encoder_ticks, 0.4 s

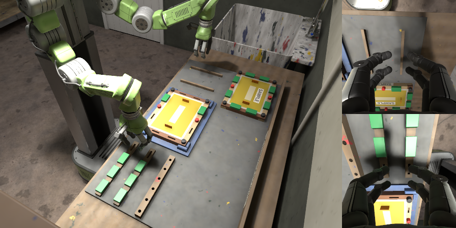R joints 14 -20 56 77 121 148 -73, 441 -281 86, 1 1 -100, -100 0 -1, 37, tips 18 -26 146, 18 26 146, -18 27 146, -18 -27 146. L joints 17 -16 65 67 112 157 5, 460 314 130, 0 0 -100, 0 100 0, 30, tips 18 23 146, 18 -23 146, -18 -23 147, -18 23 147. Torso joints 737. Base. Camera 800 -720 813, -31 62 -72, 89 45 0
2202,1823,2684,2925,3423,3728,1217,37,18,-26,146,18,26,146,-18,27,146,-18,-27,146,2241,1869,2787,2813,3319,3838,2100,30,18,23,146,18,-23,146,-18,-23,147,-18,23,147,737,0,0,2048

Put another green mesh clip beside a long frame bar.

2301,1808,2665,2927,3453,3679,1153,37,18,-27,146,18,26,146,-18,27,146,-18,-27,146,2241,1870,2786,2813,3318,3838,2101,30,18,24,147,18,-23,146,-18,-22,147,-18,22,147,737,0,0,2048
